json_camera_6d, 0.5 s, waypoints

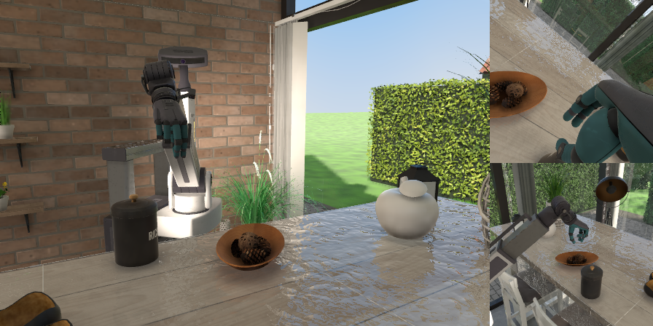R -170 -28 895, 1 99 17, 41 15 -90, 26, tips 16 26 121, 23 67 123, 6 67 121, -9 31 77, -18 32 69. Camera 1494, 0 -99 -16
{"arm": {"position": [-0.170, -0.028, 0.895], "rotation": [0.911, -0.081, 0.404, 0.412, 0.148, -0.899], "gripper": 0.026, "thumb": [0.016, 0.026, 0.121], "index": [0.023, 0.067, 0.123], "middle": [0.006, 0.067, 0.121], "ring": [-0.009, 0.031, 0.077], "little": [-0.018, 0.032, 0.069]}}

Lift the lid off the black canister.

{"arm": {"position": [-0.275, 0.049, 0.857], "rotation": [0.998, 0.003, -0.060, -0.060, 0.168, -0.984], "gripper": 0.036, "thumb": [0.015, 0.022, 0.122], "index": [0.024, 0.073, 0.123], "middle": [0.006, 0.073, 0.123], "ring": [-0.009, 0.031, 0.078], "little": [-0.018, 0.032, 0.071]}}
